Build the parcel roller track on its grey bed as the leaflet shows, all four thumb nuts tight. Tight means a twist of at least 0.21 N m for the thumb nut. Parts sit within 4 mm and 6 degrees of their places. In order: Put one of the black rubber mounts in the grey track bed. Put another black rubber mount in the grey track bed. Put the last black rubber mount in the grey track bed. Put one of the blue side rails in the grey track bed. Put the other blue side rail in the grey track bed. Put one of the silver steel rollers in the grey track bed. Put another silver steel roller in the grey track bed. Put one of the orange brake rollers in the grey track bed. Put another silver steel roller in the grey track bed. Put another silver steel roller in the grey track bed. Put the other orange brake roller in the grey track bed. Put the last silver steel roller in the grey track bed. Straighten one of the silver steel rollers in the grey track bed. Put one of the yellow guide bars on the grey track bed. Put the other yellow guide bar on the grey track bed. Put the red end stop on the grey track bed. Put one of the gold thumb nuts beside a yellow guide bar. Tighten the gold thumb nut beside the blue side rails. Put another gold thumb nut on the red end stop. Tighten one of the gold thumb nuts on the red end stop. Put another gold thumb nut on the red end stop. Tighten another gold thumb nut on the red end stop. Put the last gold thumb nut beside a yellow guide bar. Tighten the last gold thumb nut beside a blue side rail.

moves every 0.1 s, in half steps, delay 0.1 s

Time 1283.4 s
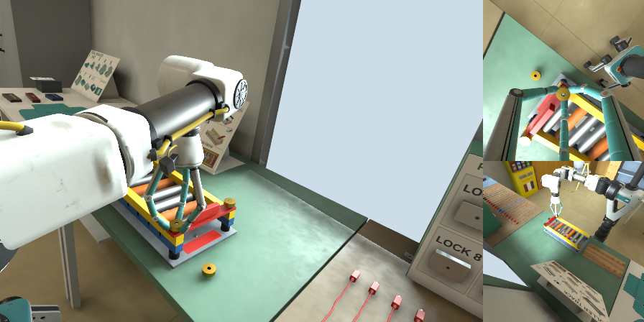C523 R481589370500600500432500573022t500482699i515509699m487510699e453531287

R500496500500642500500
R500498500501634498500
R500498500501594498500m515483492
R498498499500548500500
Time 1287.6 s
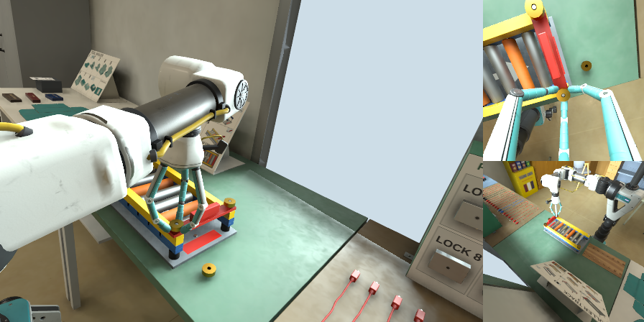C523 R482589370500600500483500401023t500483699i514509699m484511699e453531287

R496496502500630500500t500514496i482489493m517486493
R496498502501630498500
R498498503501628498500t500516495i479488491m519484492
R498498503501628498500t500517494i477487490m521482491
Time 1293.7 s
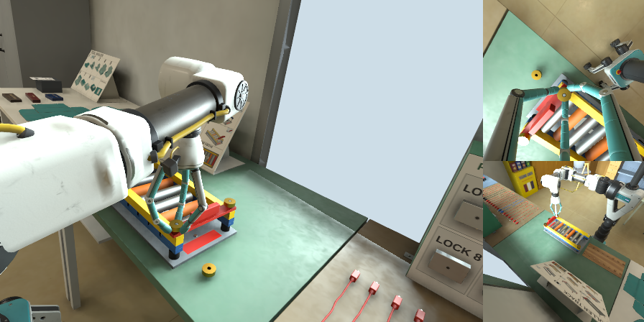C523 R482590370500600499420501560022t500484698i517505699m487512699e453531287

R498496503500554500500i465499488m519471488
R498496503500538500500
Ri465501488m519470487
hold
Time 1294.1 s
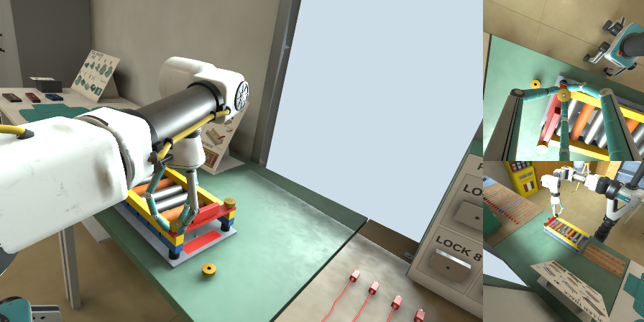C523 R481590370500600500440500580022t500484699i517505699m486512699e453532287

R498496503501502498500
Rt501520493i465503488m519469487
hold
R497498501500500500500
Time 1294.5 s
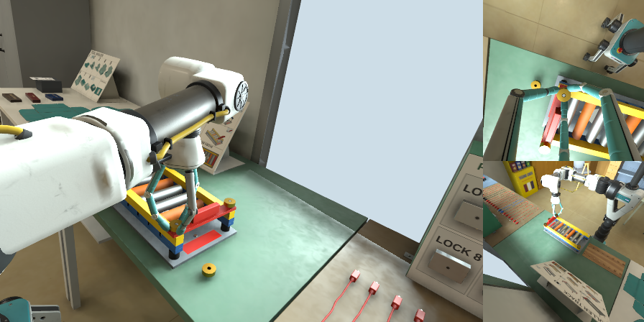C523 R481590370500600500440500580022t500484699i516506699m484510699e453532287

hold
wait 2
R497498501500500500500
hold
hold
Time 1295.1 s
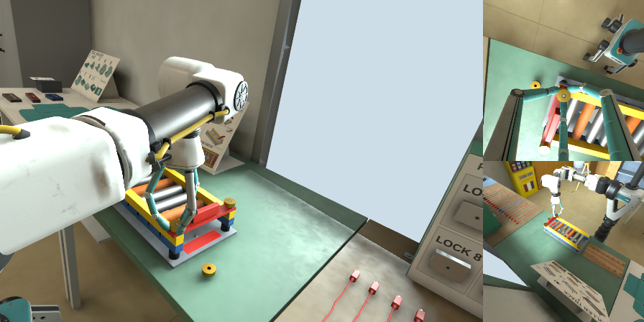C523 R481590369500600500440500580022t500484698i515507699m483510699e453532287

hold
Rt501518494i469498489m523474487
R498496503t500509497i486498496m511488495
R499496506500504500500t500499500i500501500m500500501
Ri501501500m499500500
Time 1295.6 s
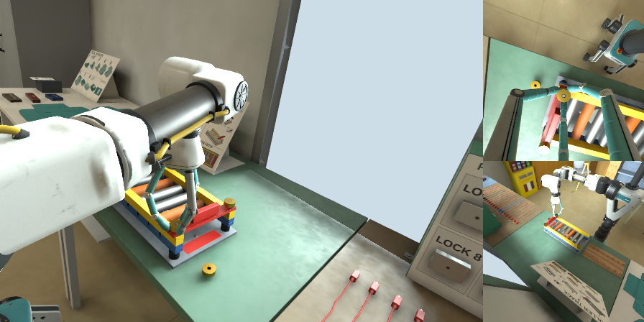C523 R481590370500600500440500580023t500483699i517505699m484510699e453532287

R499496506t500499500i500502500m498500500
R498496503t500499500i500502500m497501500
Rt500498500i501503500m496502500
Rt500498499i501503499m495502500
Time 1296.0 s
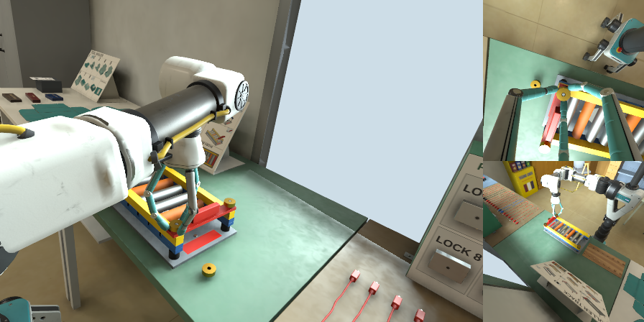C523 R481590370500600500441500581029t500480699i520508700m482512699e453532288

Ri500503499m495501500
Ri500501500m496500500
Rm497500500
Ri500499500
R497496501
R497494501m498499501
R497490501m498498500
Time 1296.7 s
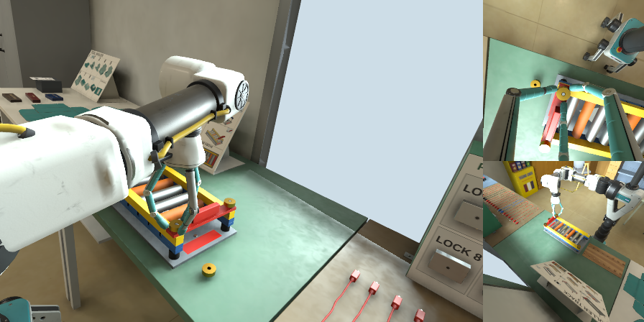C523 R481589370500600500441500581033t500479698i520509699m478514699e453532288

R497488501
R498484499m499498500
R498486499t500498501i501503500m501498500
Rt500501500i495499499m505497499
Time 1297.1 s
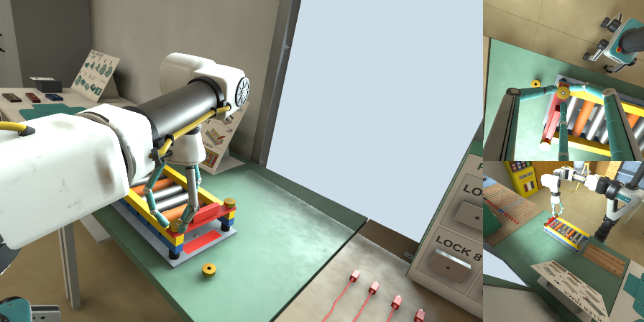C523 R481588370500600500441500581033t500478698i520509699m478513699e453531288

Rt500498501i501502500m502500500
Ri501501501
Ri503502501
hold
hold
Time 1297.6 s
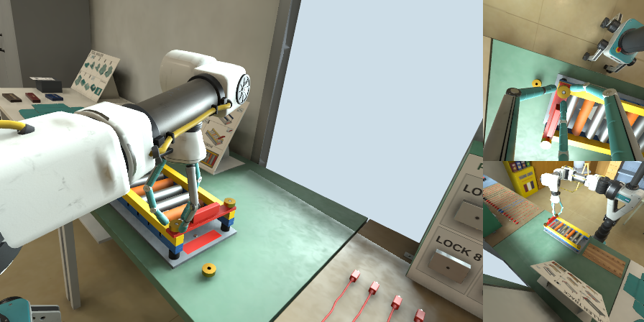C523 R482587370500600500441500581035t500476699i521512700m480512699e454531288

R497496501
hold
R497500501
R497502501501476498500
R497502501501438498500
R497498501498408499500
R496498500498394499500
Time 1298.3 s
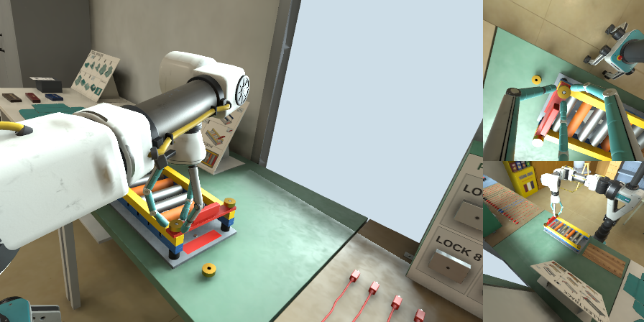C523 R482588370500600500420500559035t500476699i521512700m480512699e453531288

R496498502498390499500
R497498501500388500500
R497496501500388500500
R497496501500388500500
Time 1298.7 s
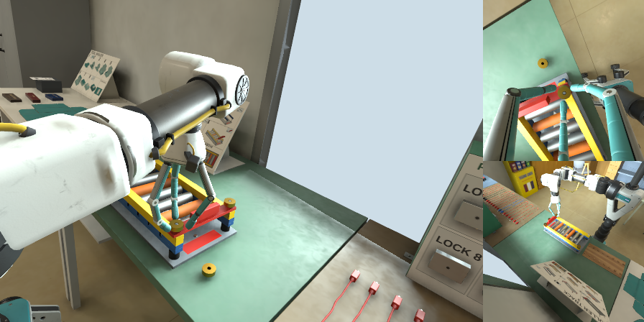C523 R482588370500600500400500495035t500476699i521512700m480512699e454532288

R496502500500412500500
R496510500500450500500i499500500
R497512501t500504500i496497500m504498500
hold
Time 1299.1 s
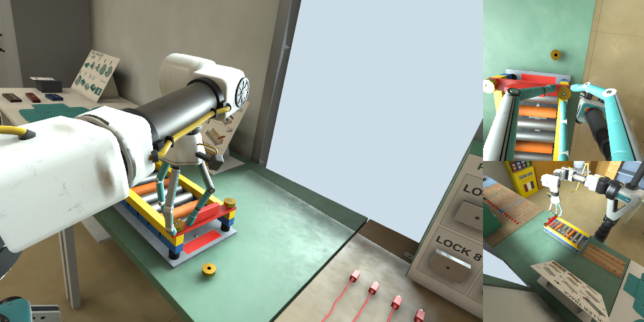C523 R482589370500600500410500457033t500477699i520511700m480512699e453532288

Rt500504500i496497500m504498500
Rt500504500i499500500m499500500
Rt500504500m499500500
Rt500504500i500500499
Rt500503499i493496498m506497498
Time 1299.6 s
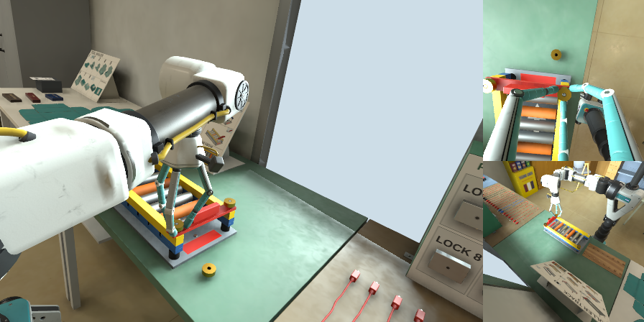C523 R482590370500600500410500457025t500483699i518510699m483510699e453532288

R496498500t500507497i487492495m512493496
Rt500509497i485491495m513492496
Rt500511496i484490494m515492495
Rt500513495i481489493m517492494
Rt500514495i480488492m519492493
Ri480488493
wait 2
R497496501500512500500
R497496501500526500500
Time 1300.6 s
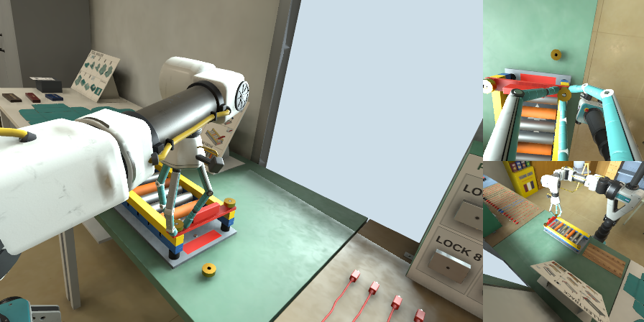C523 R482590370500600500409500459023t500484698i517510699m484509699e453532288

R497496501501534498500
R496496500501538498500
R497496498500538500500
R497496498500538500500t500516495i475489491m518487493
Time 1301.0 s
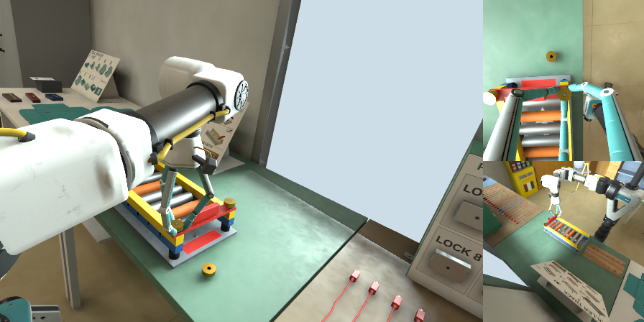C523 R482590371500600500402500480023t500484698i519507699m487511698e453532288

R497496498500538500500t500518494i471489489m519484492
R497496498500540500500t500520493i467489487m520482490
R497496498500540500500i466491487m519481490
R497496498500538500500i466493488m517480491e497492493
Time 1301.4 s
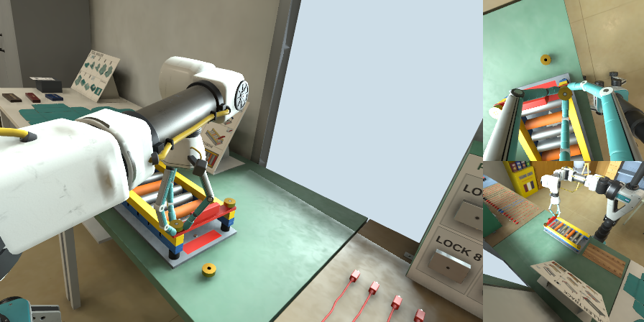C523 R482590371500600500400500503023t500484698i521504699m489512698e453533288

R495496497500530500500i465495488m516479491
R496496500500522500500t501520493i466496488m517476490
R496498502500516500500t501520493i468498489m519474489
R496496502500514500500t501520493i468500489
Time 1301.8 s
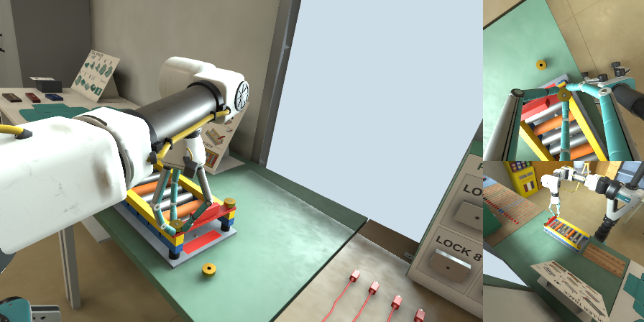C523 R482590370500600500402500518021t500484698i517502699m487513699e453532287

R496496502500514500500t501520493i468501489m518472489
R496496502500516500500t501520493i467502489m517471488
R495496504500522500500t501520493i467503489m517469488
R495496504501530498500t501520493i466504489m516469488
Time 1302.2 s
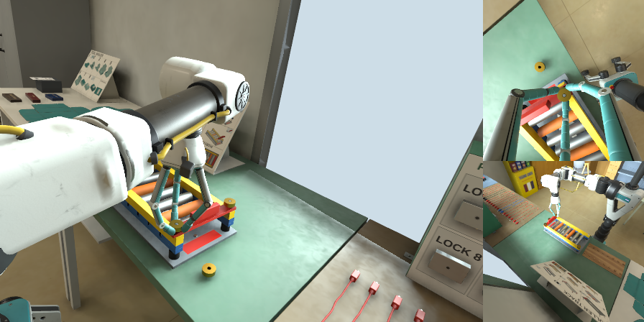C523 R482590370500600500404500528021t500485698i517502699m487513699e453532287

R495496504501528498500t501520493i466506489m516468488
R495496504500522500500
R495496504500516500500
R497496501500496500500
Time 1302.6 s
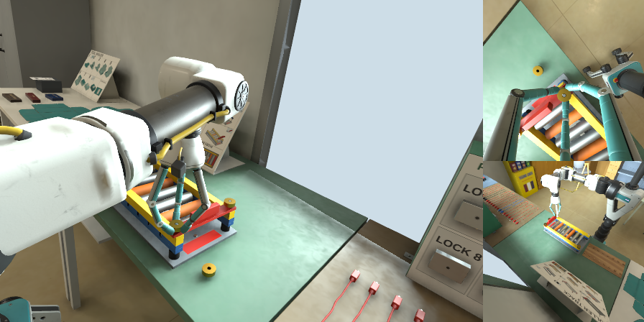C523 R482590370500600500408500540021t500484698i517501699m487513699e453532287

hold
hold
hold
Rt501520493m517467487
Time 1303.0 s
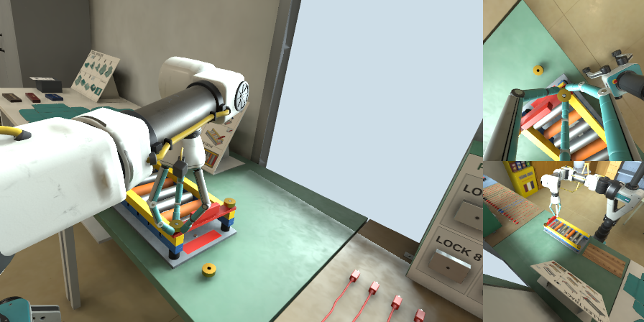C523 R482590370500600500407500536021t500485698i516502699m486513699e453532287

Rt501512496i482498494m514486494
R496496502t500502499i496501499m502496499
Rt500499500i500501500m499500500
Rt500499500i501502500m498500500
Rt500498500m497500500
Rt500498500i501503500m497500500
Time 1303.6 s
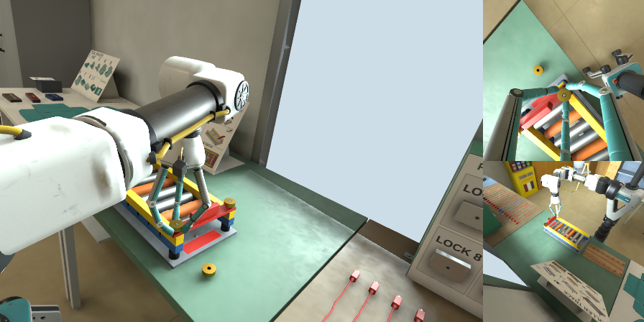C523 R482590370500600500407500537027t500482698i520502699m484515699e453532287

Rt500497500i502503500m497501500
Ri502503500m499501500
Rt500499500
Rt500499500i501503500m499499500
R497496501t500498500i500505500m498497500
Rt500498500
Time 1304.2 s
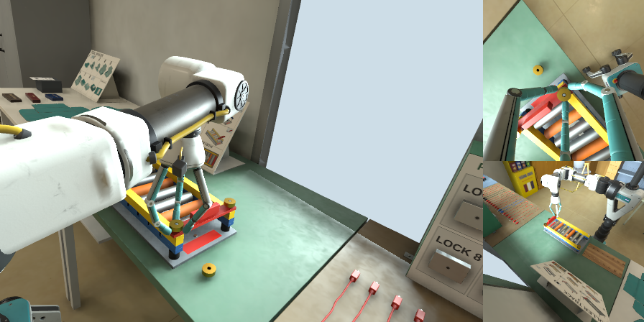C523 R482590370500600500407500537032t500479699i522507699m482515699e453532287

R497494501t500498501i499504501
R497492501m499499500
R497488501
R497486501
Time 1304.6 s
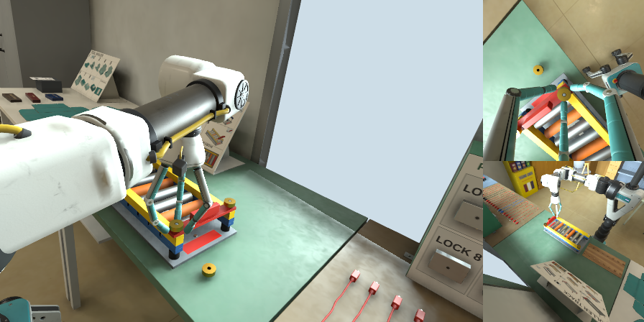C523 R482589370500600500407500537035t500476699i521512700m480512699e453532287

R497486501
hold
hold
hold
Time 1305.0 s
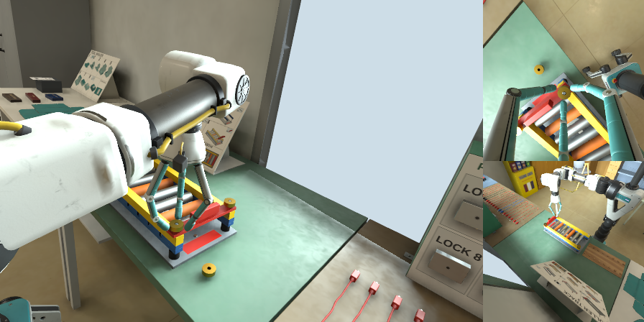C523 R482587370500600500407500537035t500476700i521512700m480512699e453531287

R496478500
R498462499500498500500t500497500i502502500m497501500
R503458499500484500500t500494500i505503500m495503500
R507466497500466500500t500495500
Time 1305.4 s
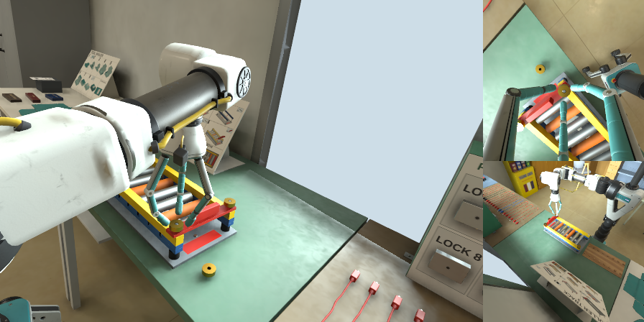C523 R482583370500600500406500534040t500473700i523513700m477513699e454531288

R515480495500446500500
R521488492498430499500m499500500
R524498491498420499500
R526502492498416499500
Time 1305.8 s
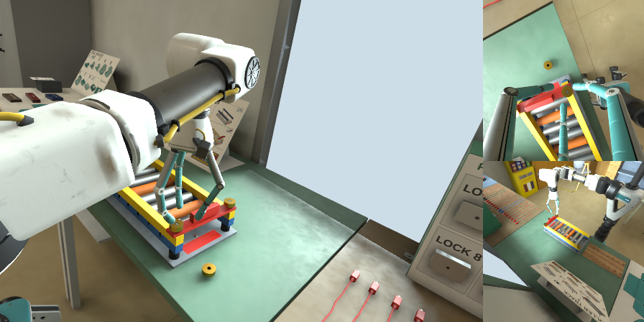C523 R486580368500600500400500496046t500471700i526515700m475515699e454531289

R526506492501416498500
R526508492501416498500
R527512490501416498500
R527514490498416499500
